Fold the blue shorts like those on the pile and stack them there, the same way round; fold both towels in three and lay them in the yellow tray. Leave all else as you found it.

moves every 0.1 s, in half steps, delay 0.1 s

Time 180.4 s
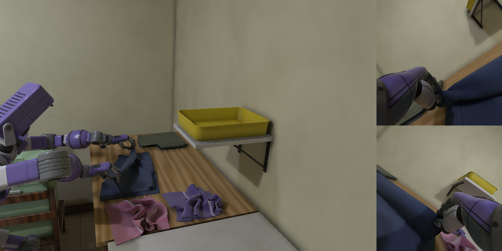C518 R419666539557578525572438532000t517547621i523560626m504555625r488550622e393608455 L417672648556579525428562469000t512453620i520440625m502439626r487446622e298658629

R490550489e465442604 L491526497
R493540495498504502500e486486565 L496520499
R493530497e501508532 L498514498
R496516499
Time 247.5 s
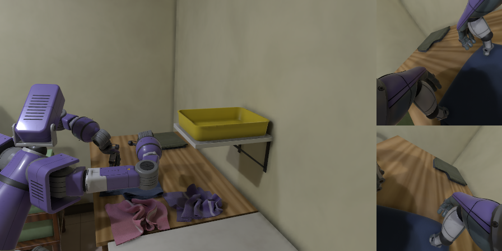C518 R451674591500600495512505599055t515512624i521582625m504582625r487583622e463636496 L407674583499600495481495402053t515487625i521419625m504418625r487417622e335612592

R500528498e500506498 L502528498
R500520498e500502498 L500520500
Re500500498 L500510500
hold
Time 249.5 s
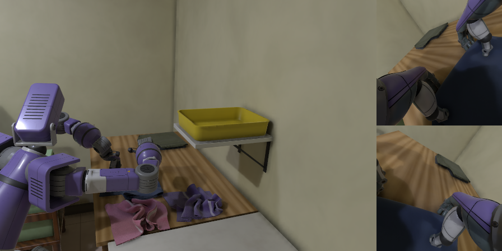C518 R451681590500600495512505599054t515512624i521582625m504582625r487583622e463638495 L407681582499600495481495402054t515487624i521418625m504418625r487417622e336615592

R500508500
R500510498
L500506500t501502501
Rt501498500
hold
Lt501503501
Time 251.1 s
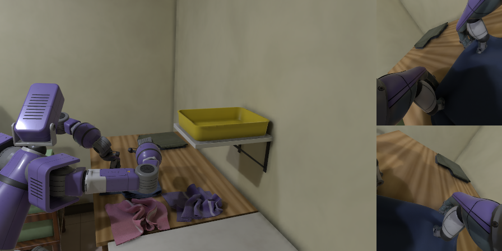C518 R451681590499600495512505599016t516537620i521565623m504571624r487574622e463638495 L407681582499600494481494402011t516460619i520436623m504431623r487427622e336616592

R500506500500500500500t500504499i500494499m500494500r500492500 Lt500499501i500507499m500505500r500508500
R502508500t500497502i500497500m500498501r500493500 L500506500t499505503i500505500m500501501r500507500
Rt499495503i500498501r500495500 Lt499506503i500504500m500501501r500505500
Rt499494504i500499501m500499501r500496499 Lt499507503i500502500r500504500
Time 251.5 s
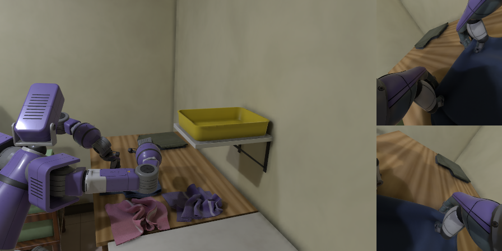C518 R451682590499600495512505599009t516541620i521564624m504566624r487565622e463638495 L407682582499600495481495402008t517459620i521436624m504435623r487436622e336616592

R502510498t499493503i500499500 Lt499508503i500502500m500501501
Rt499493503i500499500r500497500 Lt499508503i500501500m500500501r500502499
Rt499492502i500499500r500498500 Lt499509503r500500499
Rt499489503i500502500m500502500r500503500 Lt499512503i500497500m500497500r500495500
Rt499485503i500506500m500505500r500508500 Lt499516503i500494500m500494500r500490500
Rt499484503i500507500m500506500r500510500 Lt499516503i500493501m500493500r500490500
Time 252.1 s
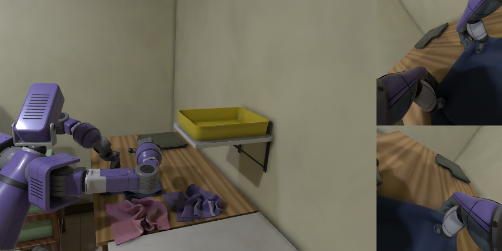C518 R451681590499600495512505599016t516536622i521567625m504568625r487566622e463638495 L407681582499600495481495402017t516465622i521433625m504433625r487434622e336616592

R502510498t499483503i500506500 L500506498t499516503i500494501
Rt499483502i500502500 Lt499516503i500497501
Rt499484502 Lt499515502
Rt499485502 Lt499514502i500501500
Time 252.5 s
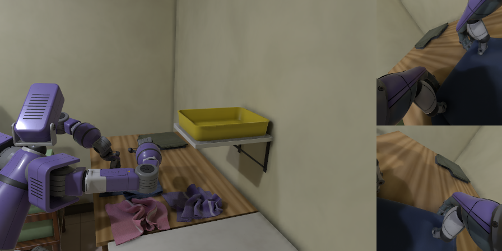C518 R451681591499600495512505599031t516526623i521572625m504572625r487573622e463638495 L407681582499600495481495402031t515474624i521427626m504428625r487428621e336616592

Rt499496501r500496500 Lt500502501i500503499r500504500
R501510496t500510498i500495499m500497499r500495500 L500508498t500489498i500507498m500502499r500506500
Rt499501500i500498500m500498500r500498500 Lt500497500i500503500m500501500r500503500
Rt500508499i500496500m500498500r500497500 L500506500t501486497i500508499m500504500r500503500
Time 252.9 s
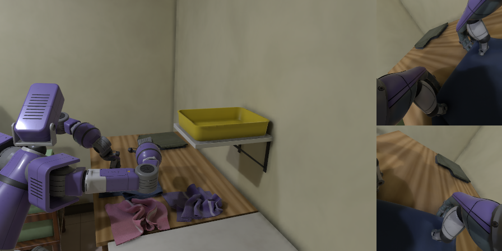C518 R451681590499600495512505599029t516525623i521570625m504570625r487569622e463638495 L407681582499600494481494402029t515475624i521432625m504429625r487432622e336616592

Rt501521494i500489497m500494498 L500506502t502478493i500512497m500507498r500502500
Rt503532488i499482494m501491497r500497500 Lt502478493i500512496m500507498r500503500
Rt504536483i499480492m501488496r500497500 L500508502t502477492i500513496m500508498r500504500
Rt503525489i499486495m500492498r500496500 Lt501487496i500509498r500504500
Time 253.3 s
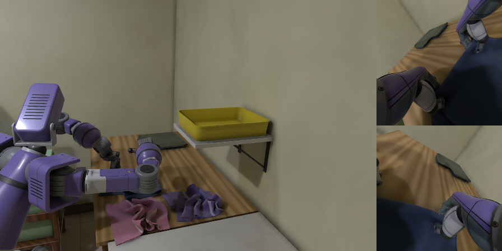C518 R451682590499600495512506599006t516540620i521561623m504564623r487567622e463638495 L407681582499600495481495402009t516461620i521439623m504436623r487435621e336616592

R502508502t502516494i500488497m500494500r500496500 Lt500492498i499507499m500502500r500504500
Rt501510497i500491498m500496500r500496500 Lt500497499i499506499m500502500r500504500
Rt501505499i500493499m500496500r500496500 Lt499500501i499505500m500501501
R504510499t500501501i500495500m500497500r500496499 L500508500t499502502i500503500r500503500
Rt500501501i500496500 Lt499502501r500501500
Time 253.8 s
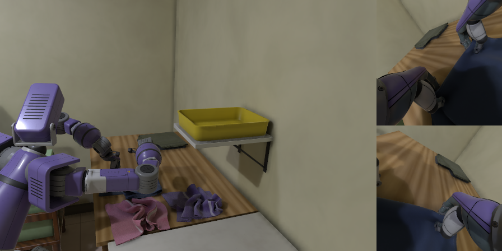C518 R451681590499600495512505599006t516541621i521561624m504562624r487561622e463639495 L407681582499600495481495402009t517461622i521438625m504437625r487440622e336616592

Rt499496502i500499500m500499500r500501500 Lt499505501i500501499m501500500r500498500
Rt499494502i501500500m500500501r500499500 Lt498507502i501500500m500501500r500496500
Rt499500501i500497499m500498500r500497500 L500508500i500501500m500499500r500499500
Rt500505499i500493498m500497499 Lt499498501i500506499m500502500r500504500
R502510498i499494498 Lt500489497i499511497m500504499
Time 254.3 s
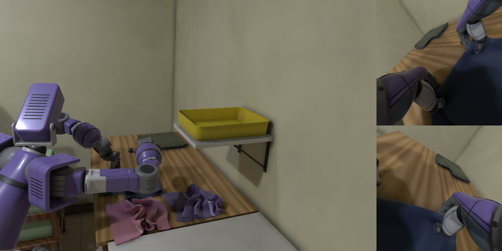C518 R451681590499600495512505599007t516540622i521561625m504562625r487559622e463638495 L407681582499600495481495402010t516462622i521438625m504437625r487439622e336616592

Rt501514495i499489496m500494497 Lt502477490i499518494m500509497
Rt503525488i499482493m501490496 L500508500t504467482i499523490m501512495r500503500
Rt504532482i499477490m501488495 L500506500t504465480i499525489m501512495
Rt505533480i499476489m501488494 Li498524488
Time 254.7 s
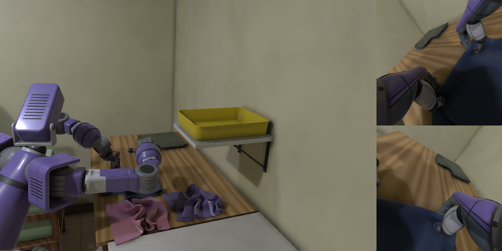C518 R451681590499600495512505599004t516542622i521560625m504561625r487558622e463638495 L407681582499600495481495402004t518460622i523441625m504440624r487443622e336616592

Rm500487494r501498500 Lt503465479i497525488m500511495r500502499
Rt505533480 Li498526488m500512495
Rt505533480i500475489 Lt504465479r500502499
Rr500498499
Rm501486494 Li499527488m501512495r501502500
Lt504464478
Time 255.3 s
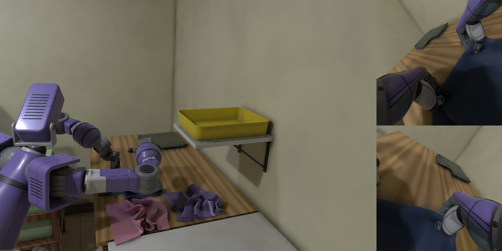C518 R451681590499600495512505599003t516542621i520560625m504561625r487557622e463638495 L407681582499600495481495402003t517459622i520440625m504442625r487445622e336616592

Rt505534479r500498500 Lr500502500
Li499528487m501513494r500502500
Ri499474488 Lr500502500
Lt504463478
Lr500502499
Rm501486494
hold
Lm501513494
Rr500498499 Li498529486
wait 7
R502502500 L500502500
R502494500 L500492500
R502484502 L500482502
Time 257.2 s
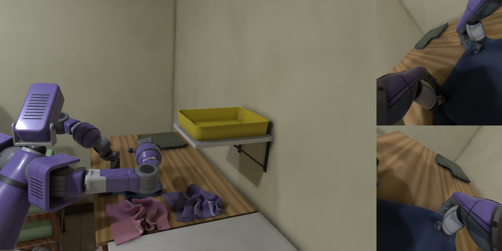C518 R451681590499600495512505599003t517542621i522560625m504561625r487556622e463638495 L407681582499600495481495402003t518459622i521441626m504442625r487447622e336615592

R502474502 L500472502m501513494r500502500
R500466502m501486494 L498466502t504462477
R500462502 L498464502
R501462504 L499462504
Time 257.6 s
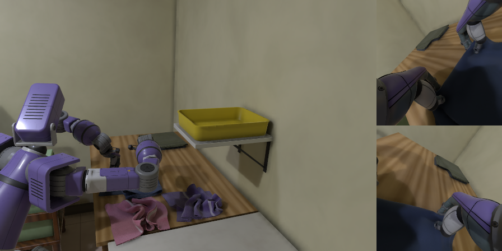C518 R451676590499600495512505599003t517542622i522560625m504561625r487555622e463637496 L407676582499600495481495402002t518459623i521441626m504443625r487448622e336613592

R501462504t504535479 L501462504
R499462506 L499462506
R499464508 L499464506i498530486
R499466508i498474488m500485493r500498500 L499468508e491478495
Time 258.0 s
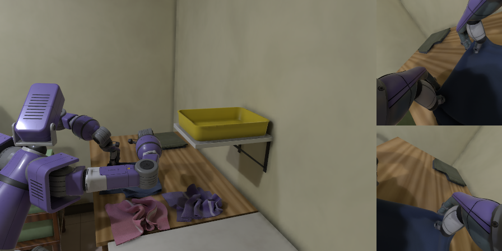C518 R451669591499600495512505599003t517542622i522560625m505561625r487555622e462634497 L407668583499600495481495402002t518459623i521440626m504443625r487448622e334610591

R499472506e497484509 L499474508m501514493
R501478504 L499478506t504461476r501502500
R501484504 L501484504
R500494502t505536478 L500494502
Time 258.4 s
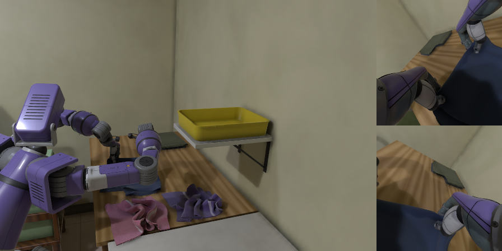C518 R451662592499600495512505599003t516542622i520560625m505560625r487554622e462631499 L407662585499600495481495402002t518459623i521441626m504443625r487448622e333606590

L500498500r500501499
hold
Ri500473487
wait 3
R500486502 L500488502
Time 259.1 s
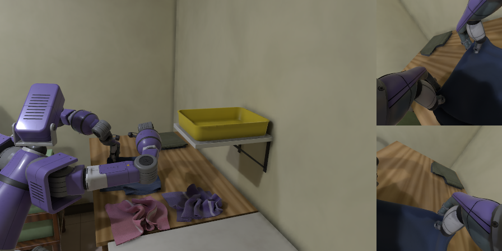C518 R451662593499600495512505599003t516542622i520560625m505560625r487554622e461630500 L407661585499600495481495402002t518459623i521441626m504443625r487449622e333605590

R501472504502500500500 L498474502502500498500
R499458504506500497500 L499458504504500497500
R499452504506500497500 L499452504506500497500
R501444506506500497500 L501444506506500497500i498530485
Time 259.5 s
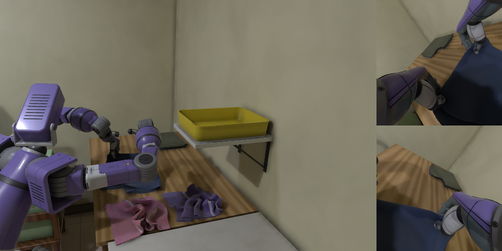C518 R451656593500600497512503599003t516542622i520560625m505560625r487554622e461629500 L407655585500600497481497402002t518459623i521441626m504443625r487449622e332603590

R503438508506500497500 L503440508506500497500
R505436509506500497500 L503438510506500497500
R505436509506500497500e491468509 L505438509507500495500e494468485
R506440511508500497500 L506440511507500495500
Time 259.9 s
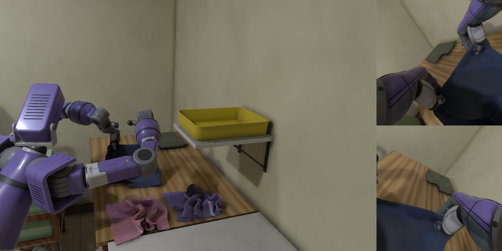C518 R452643595502600501512499599003t516542622i520560625m505560625r487554622e460624502 L408643587502600501481501402002t518459623i521441626m504443625r487449622e331599588

R508438511512500496500 L506440511509500495500
R510440511515502494500 L508440511513502494500
R510442513517502493500 L510442511517502491500
R512444514519502493500 L512444512519502491500
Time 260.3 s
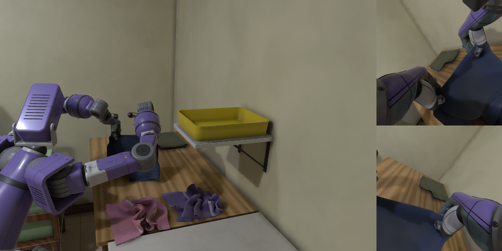C518 R453630598505599510513490599003t516543622i520560625m505560625r487554622e459619504 L410630590507599509480510402002t518459623i521441626m504443625r487449622e330593585

R514444514519502493500 L515444516519502491500e503494493
R516446514519504493500 L515446516519502491500e505496495
R519448515519504493500 L517448516519502489500
R519450515519502493500 L516448514519502489500
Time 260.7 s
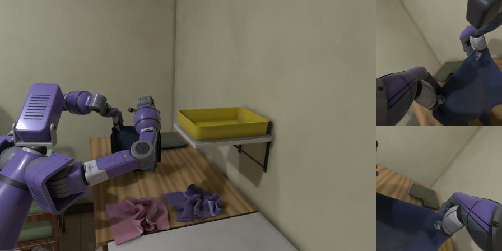C518 R457619602510597523514476596002t516543622i520560625m505561626r487554622e458616504 L413619594513597522480524405002t518459623i521440626m504443625r487449622e330591583

R518450513521502491500 L516450514519504489500e503494493
R518454513521504491500e499488494 L516452514519504489500e504504501
R518456513519504493500 L516456514516504487500e504504501
R518460511517502493500 L516460512514502488500e506506501
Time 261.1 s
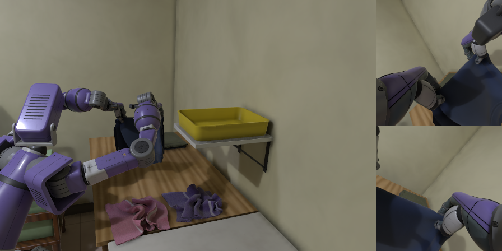C518 R461608605516592536514461591002t516543622i520561625m505561626r487554622e458614503 L417608597521592534480538410002t518458623i521440627m504443625r487449622e331589582

R516468510513502494500 L514468510513502490500e509510503
R513474508512502496500 L511476508511502494500e507508503
R509482507510502497500 L507482507507502495500
L503490504
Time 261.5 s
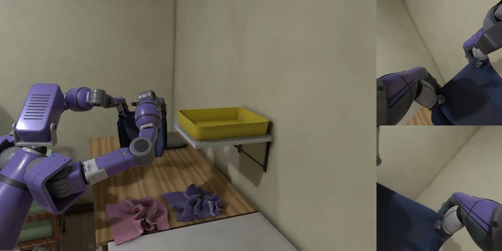C518 R464602608520587545514453587002t516543622i520561626m505561626r487554622e457613503 L420602599527587541481546413002t518458623i521440627m504443625r487449622e332591582

L500496502502500498500
hold
hold
hold
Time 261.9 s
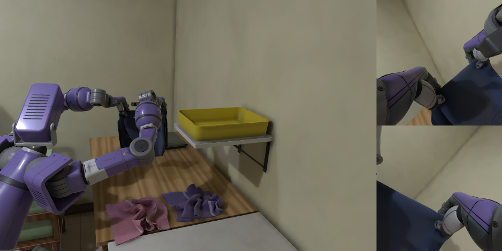C518 R464601608520587546514451586002t516543622i520561626m505561626r487554622e457613503 L420601600528587541481547414002t518458623i521440627m504443625r487449622e332591582

hold
hold
hold
hold
